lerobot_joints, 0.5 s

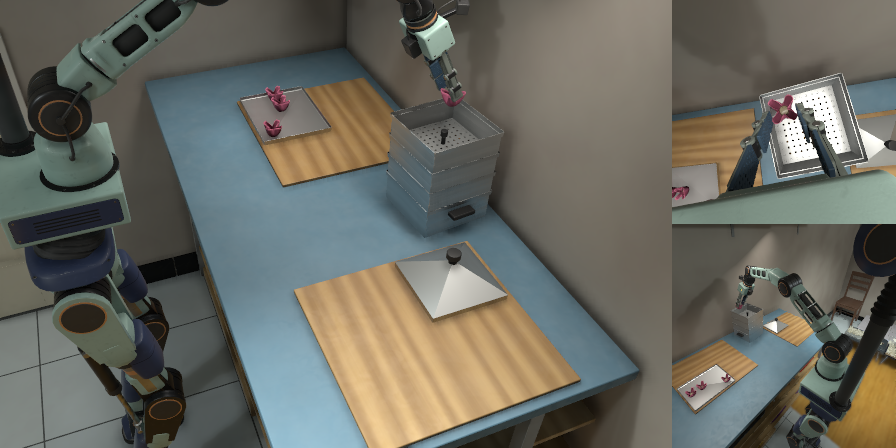R joints 1 51 -16 50 23 55 -23, 800 -77 1146, 45 5 -89, 10 -100 -1, 43. Torso joints 446. Base. Camera 118 -1148 1822, 28 71 -65, 93 -37 0
{"j1.pos": 1.5, "j2.pos": 51.2, "j3.pos": -15.6, "j4.pos": 49.6, "j5.pos": 23.2, "j6.pos": 55.4, "j7.pos": -23.3, "grip.pos": 31, "t1.pos": 445.7, "forward.pos": 0.0, "left.pos": 0.0, "turn_left.pos": 0.0}

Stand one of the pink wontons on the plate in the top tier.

{"j1.pos": -0.4, "j2.pos": 52.7, "j3.pos": -18.6, "j4.pos": 50.7, "j5.pos": 25.4, "j6.pos": 53.6, "j7.pos": -24.2, "grip.pos": 29, "t1.pos": 445.2, "forward.pos": -0.1, "left.pos": 0.1, "turn_left.pos": 0.0}
